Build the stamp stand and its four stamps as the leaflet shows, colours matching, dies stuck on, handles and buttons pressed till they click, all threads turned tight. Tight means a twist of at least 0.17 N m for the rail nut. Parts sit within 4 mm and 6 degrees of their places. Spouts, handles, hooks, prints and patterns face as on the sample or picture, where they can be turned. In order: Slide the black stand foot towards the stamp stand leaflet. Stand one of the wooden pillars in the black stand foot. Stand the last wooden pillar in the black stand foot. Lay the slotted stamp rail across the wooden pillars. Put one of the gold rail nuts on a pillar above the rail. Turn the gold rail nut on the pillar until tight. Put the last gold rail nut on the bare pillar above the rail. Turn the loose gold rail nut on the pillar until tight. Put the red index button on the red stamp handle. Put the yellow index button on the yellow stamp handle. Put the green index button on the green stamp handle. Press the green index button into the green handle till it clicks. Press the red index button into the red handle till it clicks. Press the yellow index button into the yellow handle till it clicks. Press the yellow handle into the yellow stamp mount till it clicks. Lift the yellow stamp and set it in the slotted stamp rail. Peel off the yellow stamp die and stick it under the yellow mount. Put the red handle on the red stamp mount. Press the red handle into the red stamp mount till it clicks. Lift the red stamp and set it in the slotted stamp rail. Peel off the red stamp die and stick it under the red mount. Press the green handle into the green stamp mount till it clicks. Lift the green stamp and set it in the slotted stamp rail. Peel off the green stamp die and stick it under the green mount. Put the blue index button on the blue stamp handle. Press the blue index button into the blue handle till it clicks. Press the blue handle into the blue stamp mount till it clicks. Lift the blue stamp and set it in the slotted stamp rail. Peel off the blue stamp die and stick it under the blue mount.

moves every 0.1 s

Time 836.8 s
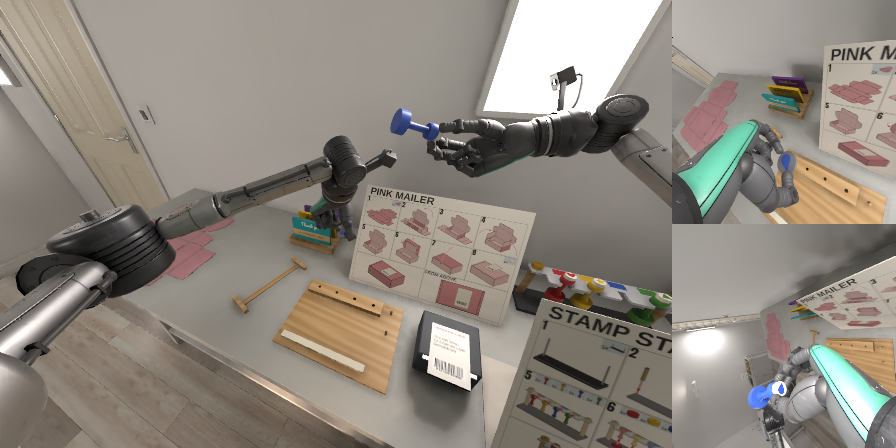C536 R541527350403476492476576560015t516530624i524559625m507560625r490543556l478542551e608554261 L499583356521597487548479415017t517476607i517432608m507455563r490458556l478459551e425549304 E509531

R496492490489507513500 L479450509491491488500
R496492490489507514500 L483451507491491489500e492476500
R495492489489506514500 L488450505491491489500e494468500
R495492490489506513500 L494449502492491489500e498464500
R495492490490506513500 L499448500492492490500e501462498
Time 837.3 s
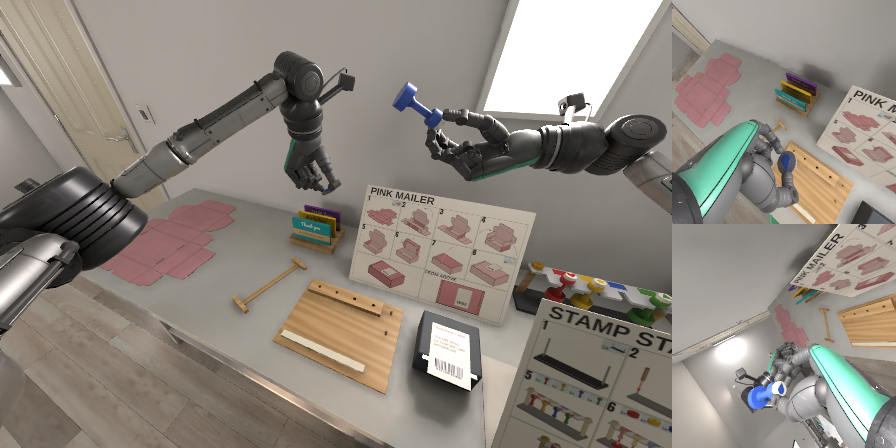C536 R538522346412453511463580548015t516530624i524559625m507560625r490543556l478542551e613557252 L492557359543587478555455429017t517476607i517432608m507455563r490458556l478459551e421535304 E509531

R495493491491505511500 L505448497493492491500e505462497
R496494492492504509500 L510448495493492491500e511465498
R497496495495503507500 L513448494493493491500e515464496
R498498497497502504500 L514448494493493491500e518465495
R499499498498501502500 L514448494494493491500e518468493
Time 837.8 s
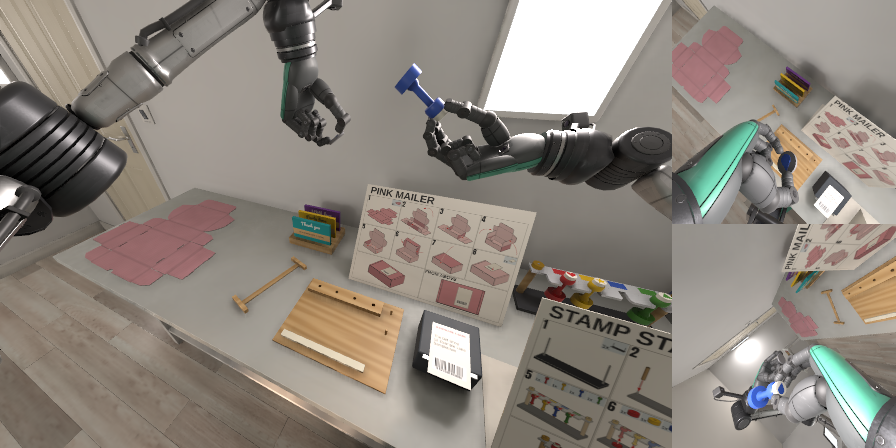C536 R537519343421443523455579541015t516530624i524560625m507560625r490543556l478542551e616558247 L497529357560576475555438444017t517476607i517432608m507455563r490458556l478459551e427516302 E509531

R500498499 L514447493494493491500e523468493
L514448493494493491500
L514451493494493491500
L513456494494494492500
L511463495495495493500e528475486
